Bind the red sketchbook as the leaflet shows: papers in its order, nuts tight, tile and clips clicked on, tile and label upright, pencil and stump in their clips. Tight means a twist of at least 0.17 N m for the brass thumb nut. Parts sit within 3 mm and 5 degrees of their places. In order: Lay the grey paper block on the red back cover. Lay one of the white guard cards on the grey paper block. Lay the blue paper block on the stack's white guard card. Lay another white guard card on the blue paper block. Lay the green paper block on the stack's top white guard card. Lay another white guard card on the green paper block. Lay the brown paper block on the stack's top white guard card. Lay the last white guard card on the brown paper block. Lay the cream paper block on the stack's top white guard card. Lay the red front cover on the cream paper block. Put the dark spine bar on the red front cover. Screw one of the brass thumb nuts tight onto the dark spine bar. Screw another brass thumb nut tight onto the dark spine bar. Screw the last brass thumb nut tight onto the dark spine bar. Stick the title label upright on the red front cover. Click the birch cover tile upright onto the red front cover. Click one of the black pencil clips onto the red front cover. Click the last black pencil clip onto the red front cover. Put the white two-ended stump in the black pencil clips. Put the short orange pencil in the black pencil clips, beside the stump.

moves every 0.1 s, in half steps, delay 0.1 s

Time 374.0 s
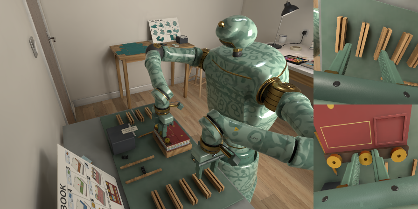C533 R501655425498600502547503412022e494577493 L539645362500600500410500457050e605592332

hold
hold
hold
hold
R501498503500508500500
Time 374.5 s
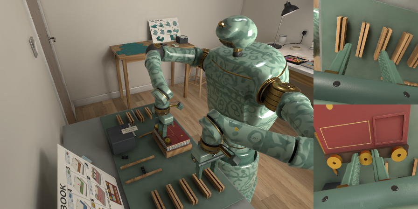C533 R501655425499600502550503413022e494578493 L539645362500600500410500457050e605592332

R501500503500516500500
R500500500500514500500
hold
hold
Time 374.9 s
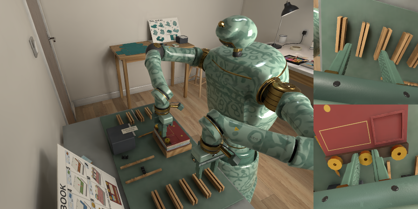C533 R501655425499600502543503410022e494577493 L539645362500600500410500457050e605592332

R500498500500500500512 L485492517497500505489
R501496503500498500500 L469486536495500511500
R501488503500498500500 L452482557493498514500
R500476504500498500466 L438482572490498520500
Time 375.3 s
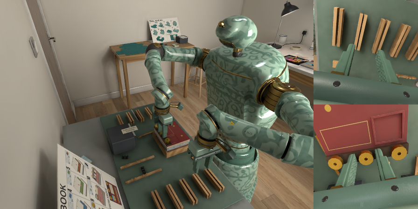C533 R501655426499600502544503410034e494577493 L534643367495600498410494457039e602592333

R491466527 L429486581489500523500
R482460556 L425492586488500525500
R467472591 L422496591487498527500
R456496619505502503500 L421496595488498525500
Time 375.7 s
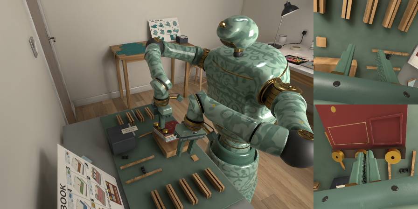C533 R499644433499600500545501411000e492571504 L517641386475596488414473458039e580588340

R455514625504502500500 L416498595488498525500
R461498612 L422494589489498528500
R467498610 L427492587489500528500
R464500611503502499500 L425494590487500527500
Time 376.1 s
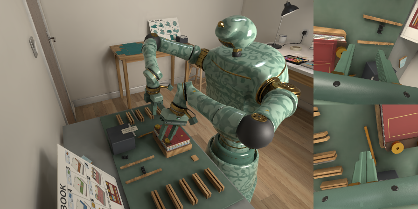C533 R490646459499600501544502410000e491572529 L500640406458589479421454460039e559587356

R461502612 L422496591488500525500
R462500611 L424496588490498526500
R466500602 L430506584490498526500
R471500593 L435522580489500523500
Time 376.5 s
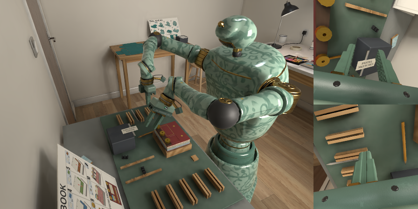C533 R482646480500600502544501410000e495575547 L485640423445579472430439463039e548586371

R476500573 L444540566490500520500
R484500548 L455550552492500516500
R493500523 L469546536494500513500
L480534524496500509500
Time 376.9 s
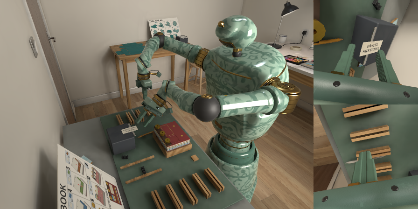C533 R478646493501600502544501410000e500580560 L474649437436569466439428468039e540594389

L490518511
hold
hold
hold
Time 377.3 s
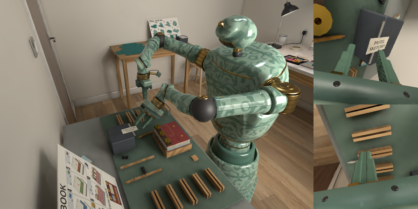C533 R478646493500600502544502410000e500580561 L472652439434567465441426468039e539598394

L489498495500502500500
L478496490
L477496487
L479498488500502500500
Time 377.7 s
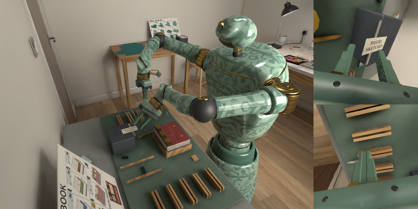C533 R478646493500600502544502410000e500580561 L469652438434567466440426469039e539598394

L487498494
L496498498500500500461
hold
hold
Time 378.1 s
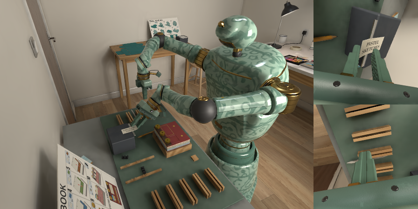C533 R478646493500600502544502410000e500580561 L467652437434567466440426469007e539598394

hold
L504502500
L505488503
L507474503
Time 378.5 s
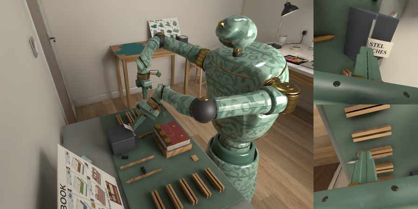C533 R478646493501600502544502410000e500580560 L467650437434567466440426470000e539598394

L509460504
R502498501 L513456504
L510458503
L508464502499502502500
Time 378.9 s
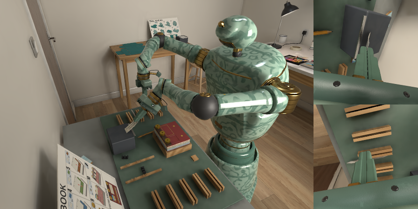C533 R478646493500600502544502410000e500580561 L469642437434567466440426469000e539593392

L513464500500514504500
L523466493500528509500
L542476487498554517500
L563488484498578523500
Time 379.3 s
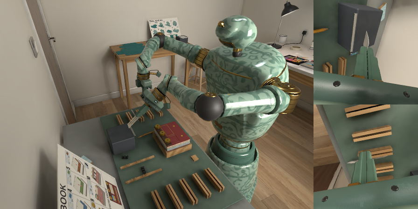C533 R478646494501600502544502410000e500580561 L474635436423562482440421484000e543590379

L577496484500590527500e595530340
R502498496 L582496486504592529500
R508498484 L580496490507588526500
R516498468 L578496491511582523500
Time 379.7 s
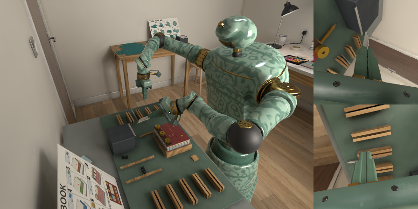C533 R478646493500600502544502410000e500580560 L488634433417547530455412514000e560595354

R524500451 L577498488512578521500
R531500437 L575502487515576520500
R537498424 L574510485515572519500
R541498411498500499500 L555542487512552512500
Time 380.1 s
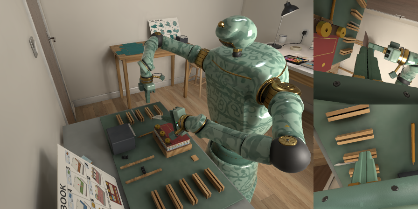C533 R483646481500600503544502410000e496577552 L505634431441531575481405524000e582596339

R546500400 L533572492506530505500
R547500394 L515572496502514501500
R548498392 L505552498
R546502400 L502528501
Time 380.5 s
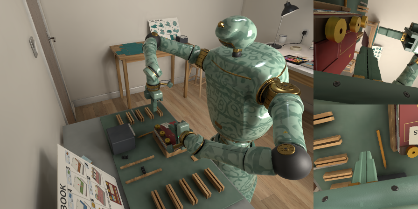C533 R493646459500600503544502410000e491573531 L511647429457525586490403523000e584601338

R543506412
R532512433 L500500500500500500500
R521512457
R510506480498500499500
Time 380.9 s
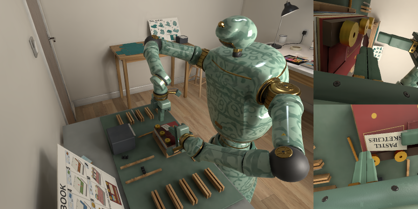C533 R501649442500600503544502410000e491572511 L511650429457525587490403523000e584604338

R503502495
hold
hold
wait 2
L502504501498500499500
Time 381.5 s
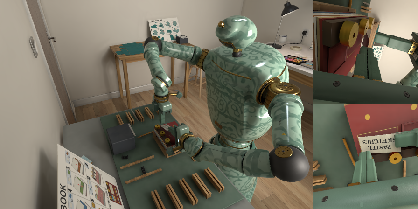C533 R501649440500600502544502410000e491573508 L511650429457525587490403523000e584604338

R502500501 L502508501498502499500
R504510506500502500500 L502510501498502499500
R506522510 L503508499496502498500
R509528513499502502500 L502504501
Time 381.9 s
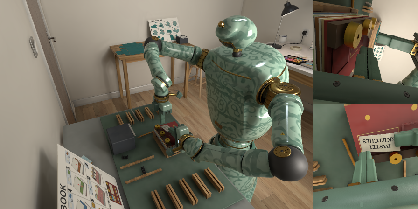C533 R501650441500600502543502410000e491573509 L511651429458527587490404524000e583604338

R509528513499504502500
R507526508
R505520504
R502516501
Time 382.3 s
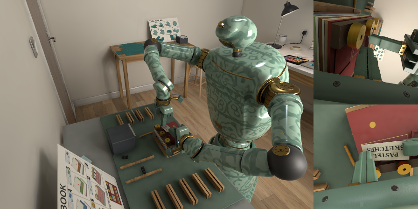C533 R503657443499600502541502409000e490576509 L511652429458528587489404526000e583603339

R501514503
R501516503
R501516503502500501500
hold
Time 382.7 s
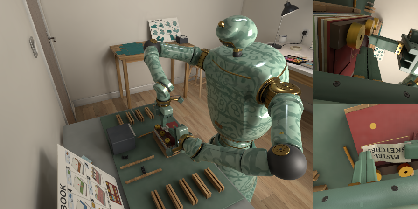C533 R503657443499600501541501409000e490577509 L511652429458528586489404526000e582603339

hold
L501498498499500502513
hold
hold
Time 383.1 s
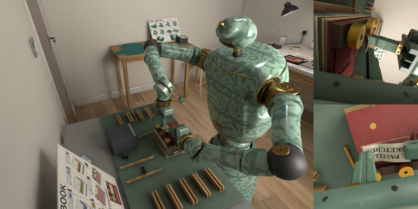C533 R503657443499600501541502409000e490577509 L511652429458528586489404526013e583603339

hold
hold
hold
L503496493
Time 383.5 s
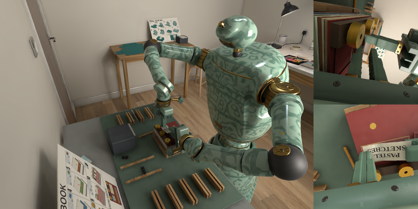C533 R503657443499600501541502409000e490577509 L511652429458528586490404526013e583603339

L510494480
L515488469
L517480461
R501512503 L520468454
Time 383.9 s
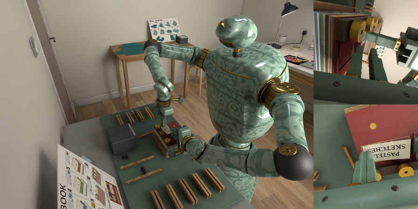C533 R503657443499600501541502409000e490577509 L513650425458528586490404526013e586601337

R501508503 L522450451e545448486
R501506503 L506450452499488497500e545452489
L477466460496462494500
R504504495 L457482466493444492500
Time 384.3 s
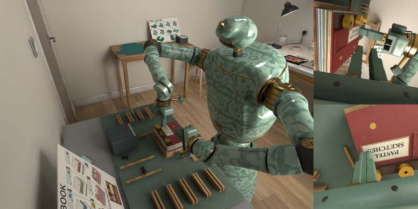C533 R503657443499600502541502409000e490576509 L517642415455529584488404526013e596592334

R511506481 L450488465491438491500
R517506468 L452488461491438491500
R519506460 L457490457491438491500
R521506457 L473494460489442481537
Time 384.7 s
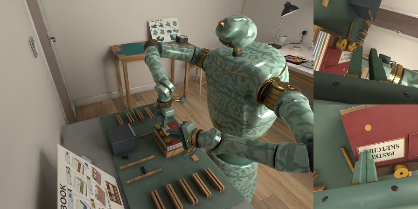C533 R504657441498600502541503409000e491576506 L506638407426537556471407523013e601595333

R521506457 L503502466486450464500
R520506459 L529510467484452446500
R518506462 L546514465487448431500
R515506469 L554516462491446422500
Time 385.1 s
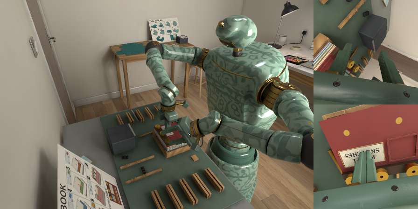C533 R508657433498600503542503409000e493576497 L506638399423560521442420515050e595587335

L560514463497444419500
L560512467505444420500
L557510474510448425500
L548512483512456439500
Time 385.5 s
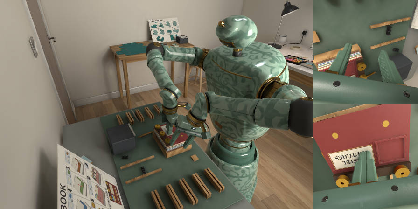C533 R510657429498600502542503409000e494576494 L518641391464593497408464484050e585568343

L534518490512468457500
L521516494509482473500
L510508498504492487500
hold
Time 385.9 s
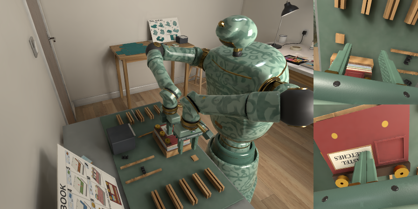C533 R510657429498600502542503409000e494576494 L525644389498600500409498459050e581565347

hold
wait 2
L500502500
hold
hold
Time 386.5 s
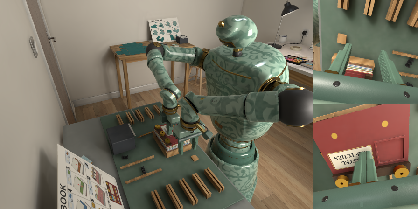C533 R510657429498600502541503409000e494577494 L526645389500600500409500458050e580565347

L501500498
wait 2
R504488497
R502472501498496499540
R490464522500474500540 L500498500
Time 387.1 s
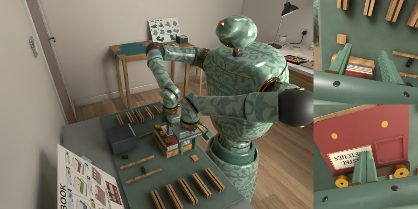C533 R510656428499600502542502409000e494575495 L526645388500600501409500458050e580565347

R478464545500450500538
R469464560500430500500
R465466568500418500500
R464478574502412501500
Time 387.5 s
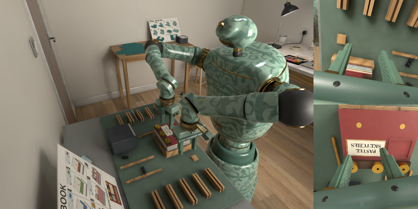C533 R505648438499600501574501433050e490576510 L525645389500600501409500458050e580565347

R466492575503412499500
R466500575503414499500
R468502571500416500500
R469502565500422500500
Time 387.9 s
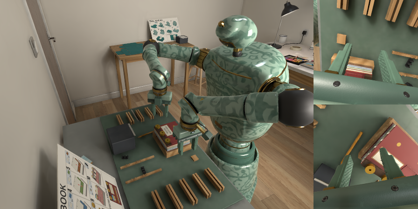C533 R497646454500600501600500492050e488583528 L525645388500600501409500458050e580565347

R470500557502434501500
R476500544502448501500
R485500531502464501500
R494500517502482501500
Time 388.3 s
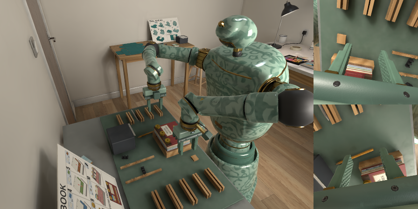C533 R492646464501600501594499535050e489587536 L526645389500600501409500458050e580565347

hold
hold
hold
R500498500 L502498501
Re497502501 Le503500499
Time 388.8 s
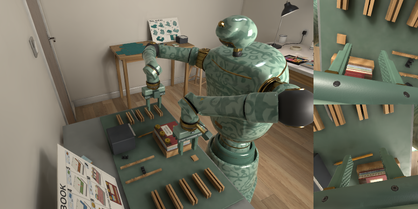C533 R491646466500600502591499542050e489588538 L526645389500600501409500458050e580565347

R502496501e496506500 Le504504497
Re495508502 L500498500e504510495
Re493510501 Le504514495
R502498501e491514500 Le504516495
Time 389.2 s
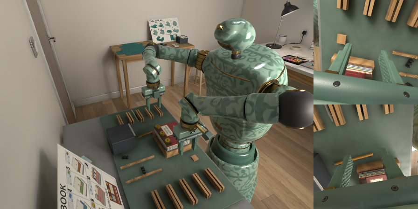C533 R491646466501600502591499542050e489589538 L526645388500600501409500458050e581566347

Re491514500 Le504518495
R502498501e491514500 Le504520495
Re492516498 Le503520495
R502500501e492514498 Le503520495
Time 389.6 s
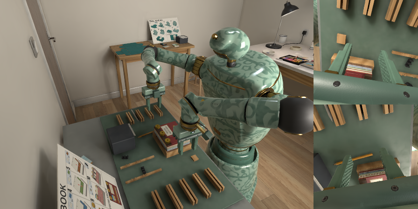C533 R491646467500600502591499542050e487592538 L525645389500600501409500458050e581570346

R502500501e492512498 L502500501e502518496
R502502501e492514498 Le502518496
Re495510497 Le501512498
R502500501 L502500501
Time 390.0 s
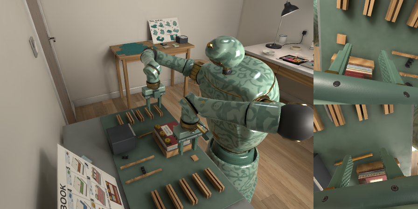C533 R491646466500600502591499542050e485596538 L526645388500600501409500458050e582575344

hold
hold
R500502500
hold
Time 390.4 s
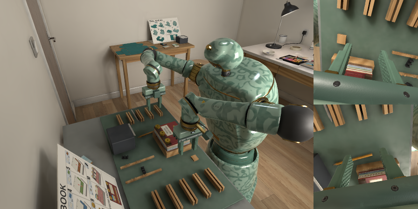C533 R491646467500600502591499542050e485596538 L526645389500600501409500458050e582575345

hold
R482506496500500500522 L479502497499500502494e483516498
R461512490500502500500 L453504491e465528499
R437520483500504500500 L427508485500502500500
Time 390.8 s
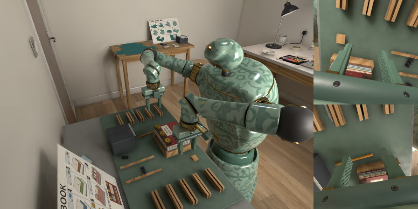C533 R489647466501600502591499541072e484598537 L523645388499600500409499458044e578578344

R420522477 L410510483
R409526476500504500500 L399512480500502500500
R401528474499506502500 L392512479499502502500
R399528474499506502500 L399512480
